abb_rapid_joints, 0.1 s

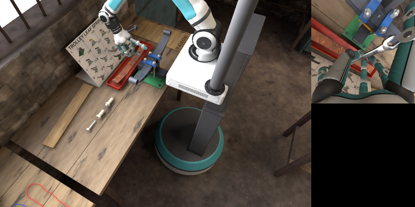R joints -4 37 104 0 67 -71, 471 33 1022, -47 -3 -88, 22 96 -15, 20, tips 0 -9 147, 112 -37 129, 11 20 151, -11 20 151, -112 -37 129. Torso joints 812. Base. Camera -76 798 1923, 24 -47 -85, -89 -45 0
MoveAbsJ [-4.3,37.2,104.1,0.3,66.6,-70.8], vmax, fine, tool0;
g_MoveTo 20.4;
Set_thumb [0.0,-9.4,146.7];
Set_index [111.8,-36.5,129.4];
Set_middle [11.2,19.7,150.9];
Set_ring [-10.8,19.7,151.2];
Set_little [-112.1,-36.7,129.1];
Set_torso [811.5];
Set_base [0.0,0.0,0.0];

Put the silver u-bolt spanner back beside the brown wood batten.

MoveAbsJ [-4.7,28.9,110.5,1.5,60.0,-67.6], vmax, fine, tool0;
g_MoveTo 5.1;
Set_thumb [0.0,0.7,141.0];
Set_index [111.2,-36.3,129.7];
Set_middle [10.7,12.6,148.7];
Set_ring [-9.8,12.2,148.8];
Set_little [-111.6,-36.3,129.8];
Set_base [-0.2,0.0,0.0];
